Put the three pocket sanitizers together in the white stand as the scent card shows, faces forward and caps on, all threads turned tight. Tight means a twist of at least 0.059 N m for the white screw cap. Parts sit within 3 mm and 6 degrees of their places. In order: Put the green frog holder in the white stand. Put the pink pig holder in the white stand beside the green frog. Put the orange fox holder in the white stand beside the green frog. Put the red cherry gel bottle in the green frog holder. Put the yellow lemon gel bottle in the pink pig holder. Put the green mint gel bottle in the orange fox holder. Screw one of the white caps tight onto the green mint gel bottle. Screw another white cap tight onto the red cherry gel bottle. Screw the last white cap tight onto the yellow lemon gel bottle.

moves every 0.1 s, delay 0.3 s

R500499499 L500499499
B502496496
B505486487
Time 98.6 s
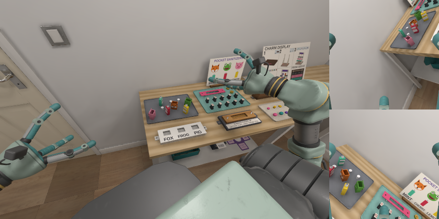C546 R562561359444518581582499557142t500418647i571541647m429541647e615609280 L431578302545518587587512453142t500582647i571459647m429459647e377598193

B510472473
B515458461
R507503505 B518448452
B520442447
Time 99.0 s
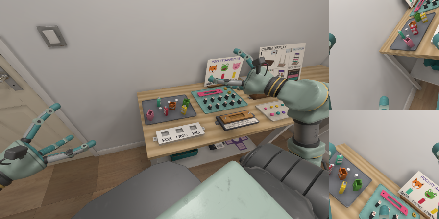C545 R571560362447518583584499554142t500418647i571541647m429541647e620609282 L438578309548518586586512450142t500582647i571459647m429459647e380598200

R502499499 B520441445
B518445448
B515453455
B512464466
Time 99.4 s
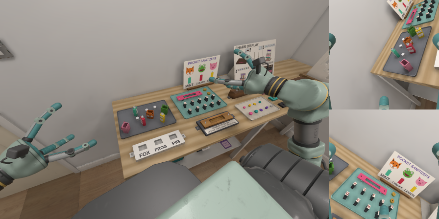C545 R576563365451518585586500550142t500418647i571541647m429541647e620611281 L441580318552519584583512446142t500582647i571459647m429459647e377600209

B508478479
hold
hold
hold
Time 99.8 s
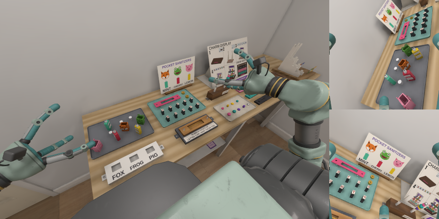C547 R563564358447518583584500554142t500418647i571541647m429541647e612612277 L430581306548519586585512449142t500582647i571459647m429459647e371601197

hold
hold
hold
hold
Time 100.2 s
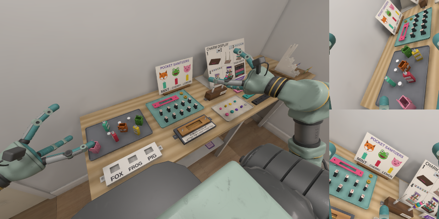C547 R559563358446518582583499555142t500418647i571541647m429541647e612612279 L427581303547518587586512451142t500582647i571459647m429459647e371601196

hold
hold
hold
hold
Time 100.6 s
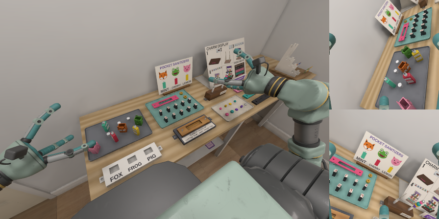C547 R560564358446518582583500555142t500418647i571541647m429541647e611612278 L427581303547518586586512451142t500582647i571459647m429459647e371601196

hold
hold
R498499499500499500500
R494500500498498501500
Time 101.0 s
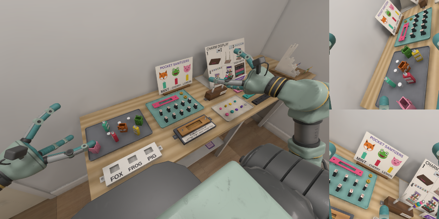C547 R560564358446518582583499555142t500418647i571541647m429541647e611612278 L428581304547518586586512451142t500582647i571459647m429459647e371601196

R488502503496495503500
R481504505494493504500
R474507506493490505500e494499519
R468508506491488505500e493498524
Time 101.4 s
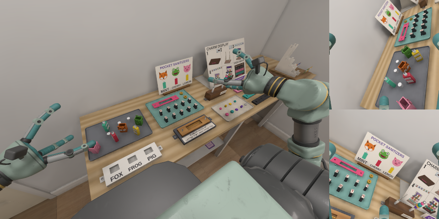C547 R557564359443519580581503558142t500418647i571541647m429541647e611612279 L427581303547518586586512451142t500582647i571459647m429459647e371601196

R462510506488485506500e491497528
R458510506486484506500e492493531
R454512504484483505500e492491532
R452512502483482504500e491489534
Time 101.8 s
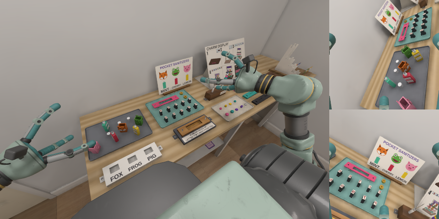C547 R548567361433523570574512567142t500418647i571541647m429541647e609611286 L427581303547518586586512451142t500582647i571459647m429459647e371601196

R451513500481482503500
R452514498480482502500
R455516496479483501500
R458516494478484499500
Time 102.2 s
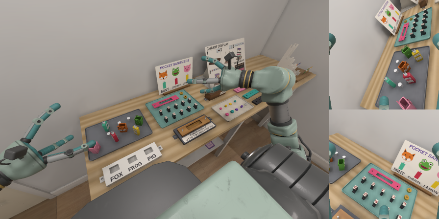C547 R529572362417532546556533576142t500418647i571541647m429541647e606607297 L427581303547518587586512451142t500582647i571459647m429459647e371601196

R463517493478485497500
R468517493478487496500
R473518493479489495500e493479525
R478517493480491494500e495478523
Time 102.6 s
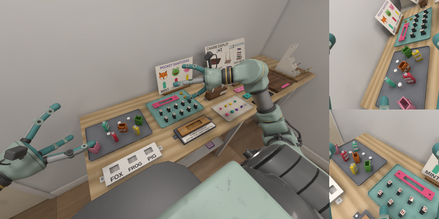C547 R515579360411542520542552574142t500418647i571541647m429541647e604601308 L428581303547518587586512451142t500582647i571459647m429459647e371601196

R483517493481493493500e497477520
R488516494482495493500e497479517
R492514495483497493500e498481514
R496512496485498494500e498483512
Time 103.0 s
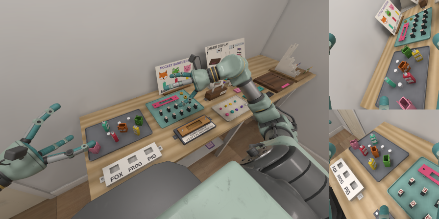C547 R508585357413549502538565566142t500418647i571541647m429541647e602594316 L428581303547518586586512451142t500582647i571459647m429459647e371601196

R498511497488499494500e499486509
R499509498490499495500e499487508
R500506499492500496500e499490506
R500504499e499493504
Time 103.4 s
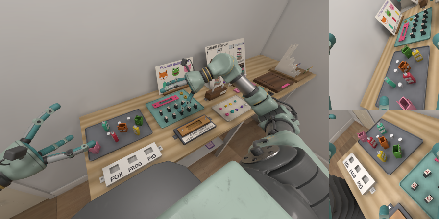C547 R506590356418556489542573553142t500418647i571541647m429541647e602588320 L428581303547518586586512451142t500582647i571459647m429459647e371601196

R501502499497500499500
hold
hold
R500498498
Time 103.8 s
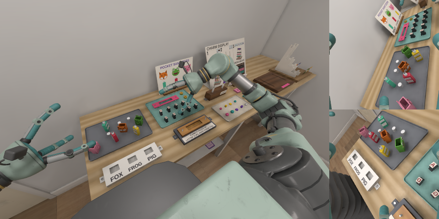C547 R506592356419557485544575549142t500418647i571541647m429541647e602585321 L428581303547518586586512451142t500582647i571459647m429459647e371601196

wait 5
R500498498
hold
hold
R500498498
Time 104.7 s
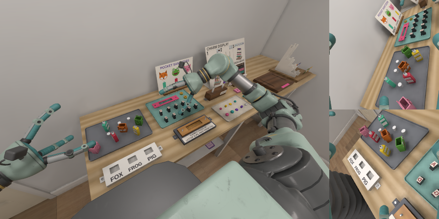C547 R506592356419557485544575549142t500418647i571541647m429541647e602585321 L428581303547518586586512451142t500582647i571459647m429459647e371601196

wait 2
Rt500498498i498499499m502499499
Rt500502500i485492505m515492505
Ri485491505m515491505
Rt500506501i485491504m515491504
Rt500505501i485491503m515491503
Rt500505501i485491502m515491502
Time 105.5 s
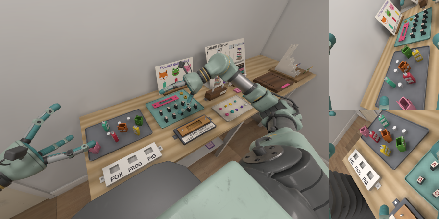C547 R506592355419557485544575549138t500418646i564537649m436537649e602585321 L428581303547518586586512451142t500582647i571459647m429459647e371601196

Rt500506501i485491501m515491501
Rt500506501i485491500m515491500
Rt500506500i485491499m515491499
Rt500506500i485491498m515491498
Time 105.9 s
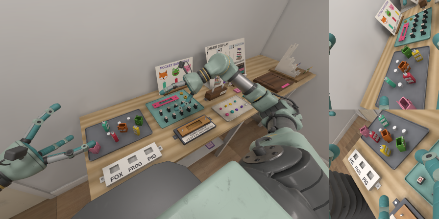C547 R506592355419557485544575549102t500426648i544525653m456525653e602585321 L428581303547518586586512451142t500582647i571459647m429459647e371601196

Rt500507499i485492497m515492497
Rt500509499i487493497m513493497
Rt500510499i488494498m512494498
Ri490494498m510494498
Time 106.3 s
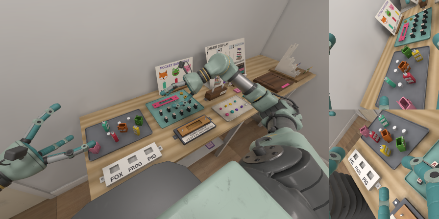C547 R506592355419557485544575549069t500434648i527515651m473515651e602585321 L428581303547518586586512451142t500582647i571459647m429459647e371601196

R493498499499501498500i490494498m510494498 L493499496498500500500
R480498499498502495500i492495498m508495498 L481499492495501499500
R464499499495506488500e462504529 L465499486487501499500
R452501499492511478500i497498499m503498499e443497542 L451500482478502497500
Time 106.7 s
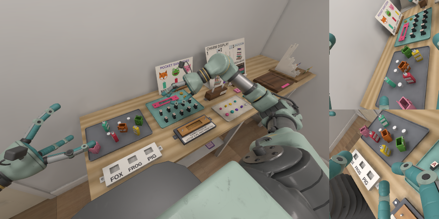C547 R506592355419557485544575549046t500443647i515509649m485509649e602585321 L428581303547518586586512451142t500582647i571459647m429459647e371601195

R445503499489517469500e428487550 L443502479470502496500
R442508499488523463500 L442509479467503496500
R443516499490527460500 L449516480468502496500
R448527500493531458500 L464521484476502497500
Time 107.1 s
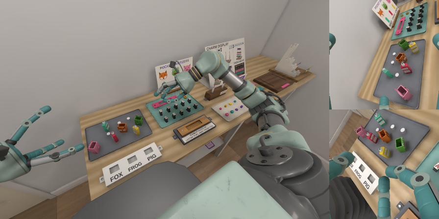C547 R494593356428568486559570539036t500444647i509505647m491505647e586584333 L416582299548532582586502448142t500582647i571459647m429459647e365585188

R455538500496532459500 L480522490485501498500
R467547499499531462500 L492516494
R478550498502528467500e434482507
R489544499503520477500
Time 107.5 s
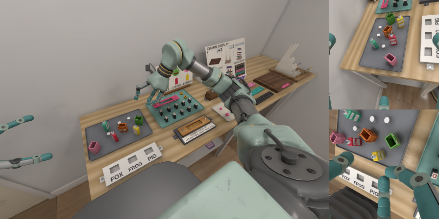C547 R475602356469595494595531503035t500444647i509505647m491505647e557574347 L399590292552556564584480449142t500582647i571459647m429459647e363577187

R496534500503511487500
R500521500501505495500
hold
hold
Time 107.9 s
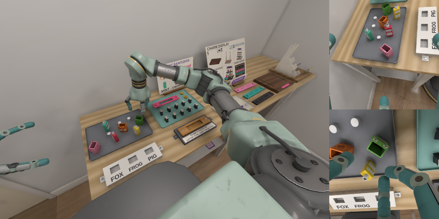C545 R473618363499600500598501478035t500444647i509505647m491505647e543571356 L402592299552557563584479450142t500582647i571459647m429459647e368578194

hold
hold
hold
hold
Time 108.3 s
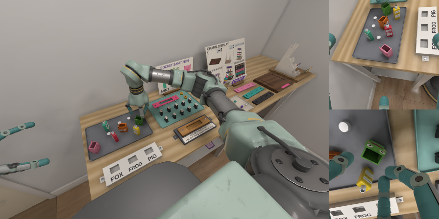C547 R470621356501600500597499476035t500444647i509505647m491505647e539572348 L399592292552557563584479450142t500582647i571459647m429459647e363577187

R502499500 L503498500
R503499500
hold
R502499500 L502498499
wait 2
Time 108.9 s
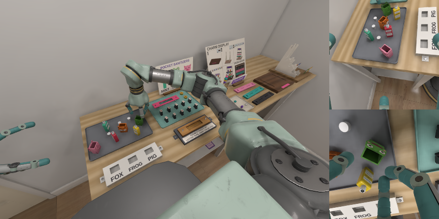C547 R470621356501600500597499477035t500444647i509505647m491505647e539572348 L399592292552557563584479450142t500582647i571459647m429459647e363578187

hold
R501507499
R501516499e499505499
R501526498500499500500e499510498
R500529499
R500527499
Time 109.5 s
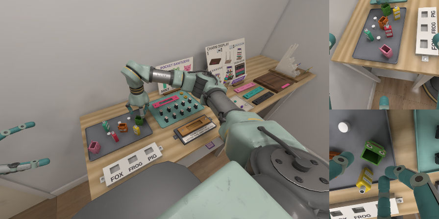C547 R470624356501600500597499477035t500444647i509505647m491505647e539573348 L399592292552557563584479450142t500582647i571459647m429459647e363577187

R499520500
R500512500
hold
hold
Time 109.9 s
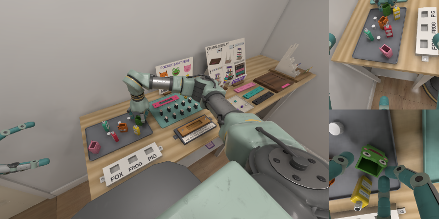C547 R470632356501600500597499477035t500444647i509505647m491505647e539577347 L399592292552557563584479450142t500582647i571459647m429459647e363577187

hold
hold
Rt500506500i495497500m505497500
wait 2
Rt500505500
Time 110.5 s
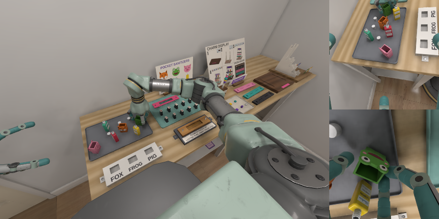C547 R469634356501600500597499477035t500444647i509505647m491505647e539578347 L399592292552557563584479450142t500582647i571459647m429459647e363577187

Rt500505500
Rt500505500
Rt500501499i494498497m506498497
Rt500505499i489495494m511495494
Rt500510499i484492490m516492490
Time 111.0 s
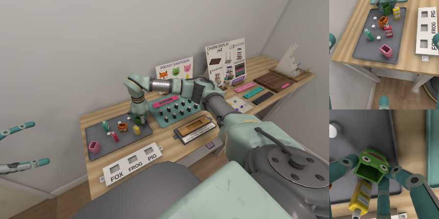C547 R469634356501600500597499477026t500452647i507503648m493503648e539578347 L399592292552557563584479450142t500582647i571459647m429459647e363577187

Rt500512499i483491489m517491489
Ri482491489m518491489
Rt500512498
hold
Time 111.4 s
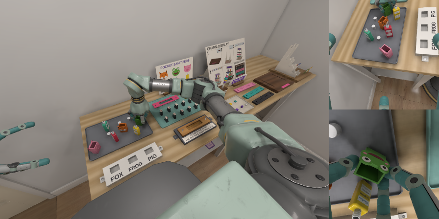C547 R469634356501600500597499477023t500453647i506502648m494502648e539578347 L399592292552557563584479450142t500582647i571459647m429459647e363577187

hold
hold
R501498500
R501489498500503500500
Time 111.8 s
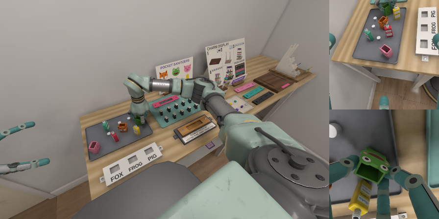C547 R469634356501600500597499477023t500453647i505501648m495501648e539578347 L399592292552557563584479450142t500582647i571459647m429459647e363577187

R500474496500507500500
R499458489500520500500
R496447479501538500500
R494448466501554500500e487489501
R492456455501563500500e480500498
R491469448500566500500e475510495
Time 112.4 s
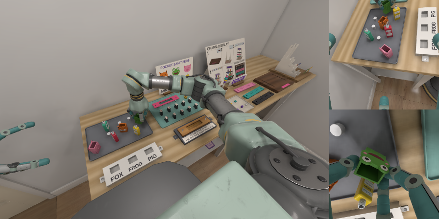C545 R472623360501600500591499459023t500453647i505501648m495501648e541573355 L403592299552557564584479450142t500582647i571459647m429459647e367578194

R490480444500567500500e471514493
R490489443500566500500e468516491
R490495444500564500500e470515491
R491501445500561500500e471511491
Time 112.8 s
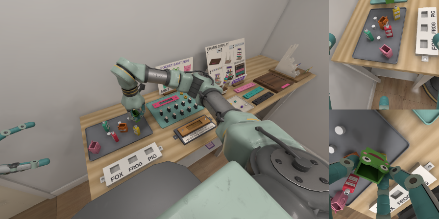C547 R465611337501600501539500408023t500453647i505501648m495501648e531574347 L399592292552557563584479450142t500582647i571459647m429459647e363578187

R491506448500559501500e472511490
R492513450500559500500e473512489
R492526454500557500500e478522487
R493538459499554500500e483527485
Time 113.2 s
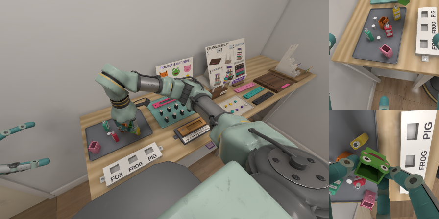C547 R462610321501600501476501403023t500453647i505501648m495501648e521578344 L399592292552557563584479450142t500582647i571459647m429459647e363577187

R496542471500541501500e493529487
R499539483500526501500e501524491
R501525493500512501500
hold
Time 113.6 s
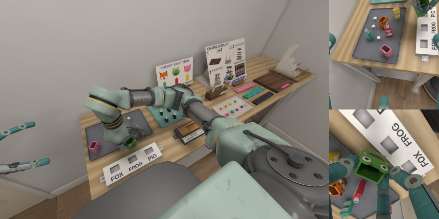C547 R459620306501600500423501437023t500453647i505501648m495501648e515585339 L399592292552557563584479450142t500582647i571459647m429459647e363577187

R501503499
hold
hold
hold
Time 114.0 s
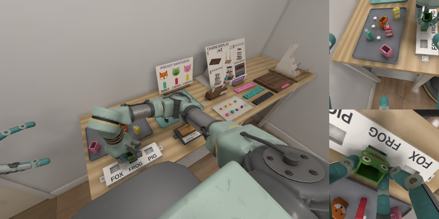C547 R459628303500600500413500450023t500453647i505501648m495501648e516589338 L399592292552557563584479450142t500582647i571459647m429459647e363578187

R501499500499500500500
R501500500498500500500
R501501501497500500500e503499501
R501503501e503498502
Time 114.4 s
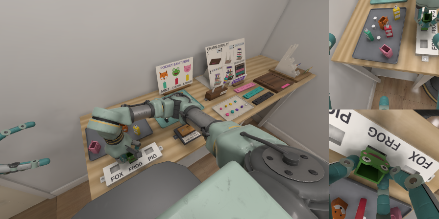C547 R458628303500600500413500450023t500453647i505501648m495501648e516590338 L399592292552557563584479450142t500582647i571459647m429459647e363578187

R501504500e502497502
R501505500e501498501
R501504500e501498501
R501504500e501497501
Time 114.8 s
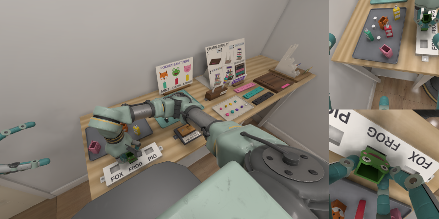C547 R458630303500600497413499450023t500453647i505501648m495501648e517589339 L399592292552557563584479450142t500582647i571459647m429459647e363578187

R502505500e501498501
R502505499e501498501
R502505500e501498501
R501504499e500497501
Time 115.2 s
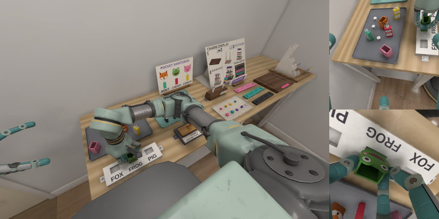C547 R458632303500600498413499450023t500453647i505501648m495501648e517589339 L399592292552557563584479450142t500582647i571459647m429459647e363577187

R501504499e500498501
hold
hold
R501499500
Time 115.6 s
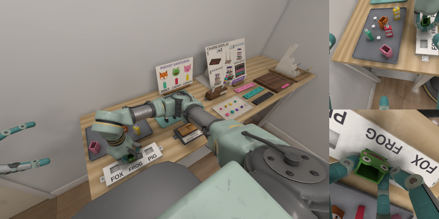C547 R458634303500600498413499450023t500453647i505501648m495501648e518588339 L399592292552557563584479450142t500582647i571459647m429459647e363578187

hold
hold
hold
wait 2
Rt500490500i501502500m499502500
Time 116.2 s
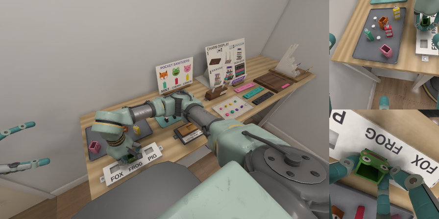C547 R458633303500600497413499450023t500453647i505501648m495501648e517587340 L399592292552557563584479450142t500582647i571459647m429459647e363578187

Rt500489500i502503500m498503500
Ri502503500m498503500
Rt500492499i502503500m498503500
Rt500498500i503502500m497502500
Rt500501500i502501500m498501500
Ri501501499m499501499
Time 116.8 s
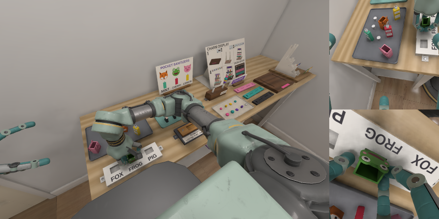C547 R458634303500600497413499450033t500443647i508504648m492504648e518587340 L399592292552557563584479450142t500582647i571459647m429459647e363578187

Rt500502500i499500499m501500499
hold
Rt500501500
hold
hold
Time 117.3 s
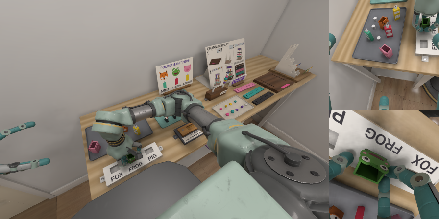C547 R458633303500600497413499450035t500444646i509505647m491505647e518587340 L399592292552557563584479450142t500582647i571459647m429459647e363578187

R500496499
R499491498e495490502
R495481499500497500500e490479504
R488472501500491500500e485470505
R472467506501476500500
R455467510501460501500
R440474513501449501500
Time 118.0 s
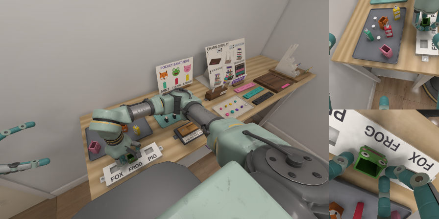C547 R455627303501600498417499445035t500444646i509505647m491505647e515582341 L399592292552557563584479450142t500582647i571459647m429459647e363577187

R433482515501444501500
R434490515501447501500
R440495514501454501500
R454501511501468501500
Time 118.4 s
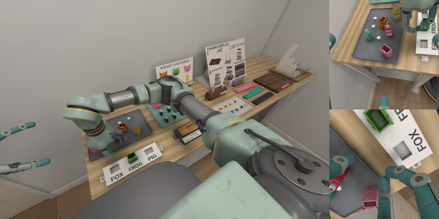C547 R438620307501600499452499412035t500444646i509505647m491505647e501568338 L399592292552557563584479450142t500582647i571459647m429459647e363578187

R468505508501481501500
R483505504
hold
hold
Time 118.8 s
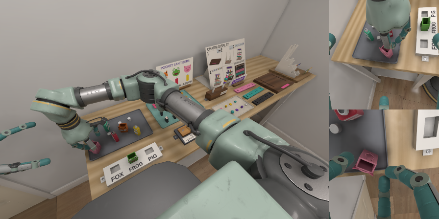C545 R422620314501600500495500400035t500444646i509505647m491505647e490561334 L401592294552557564584479451142t500582647i571459647m429459647e367577189

R501499500500500501500
hold
hold
R502504499
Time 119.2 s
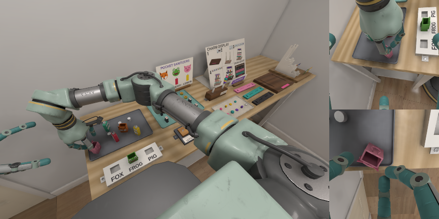C545 R420621314501600500497500400035t500444646i509505647m491505647e488561332 L401592294552557564584479450142t500582647i571459647m429459647e366577189

R502511499
R502519499
R502524499
R501524499
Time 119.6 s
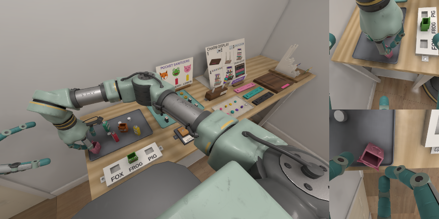C545 R420622314500600500497500400035t500444646i509505647m491505647e488562333 L401592294552557564584479450142t500582647i571459647m429459647e366577189

R501523500
R501517501
R502512502
hold
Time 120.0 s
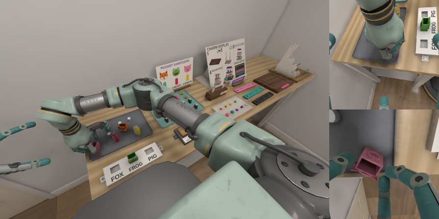C545 R420631314501600500497500400035t500444646i509505647m491505647e488567332 L401592294552557564584479451142t500582647i571459647m429459647e366577189

hold
hold
hold
Rt500506500i495497499m505497499 L492499494
